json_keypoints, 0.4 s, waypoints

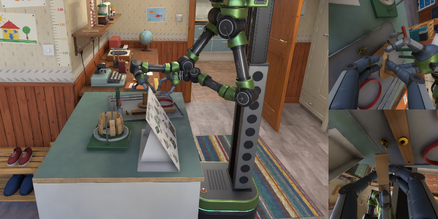R 512 76 136, -61 36 -71, -20 -93 -30, 20, tips 0 -20 144, 12 18 146, -12 17 146. L 462 79 164, 71 5 -70, 66 -38 65, 16, tips 0 17 145, 12 -16 147, -12 -16 146. Base. Camera 416 1827 790, 1 -92 -39, -100 -2 2
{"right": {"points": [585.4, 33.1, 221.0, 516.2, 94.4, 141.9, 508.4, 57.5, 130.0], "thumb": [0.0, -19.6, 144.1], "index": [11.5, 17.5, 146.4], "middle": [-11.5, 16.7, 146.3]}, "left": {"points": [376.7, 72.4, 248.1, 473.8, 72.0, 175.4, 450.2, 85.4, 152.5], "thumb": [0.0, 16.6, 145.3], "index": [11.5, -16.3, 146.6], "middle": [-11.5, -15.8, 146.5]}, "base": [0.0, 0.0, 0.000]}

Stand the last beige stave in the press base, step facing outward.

{"right": {"points": [585.4, 33.1, 221.1, 514.8, 87.6, 139.8, 509.9, 64.3, 132.3], "thumb": [0.0, 5.5, 133.1], "index": [11.5, -4.3, 136.5], "middle": [-11.5, -6.1, 136.3]}, "left": {"points": [383.5, 73.3, 244.5, 475.6, 74.8, 166.9, 461.7, 82.9, 153.4], "thumb": [0.0, 8.9, 145.4], "index": [11.5, -8.5, 146.7], "middle": [-11.5, -8.0, 146.5]}}
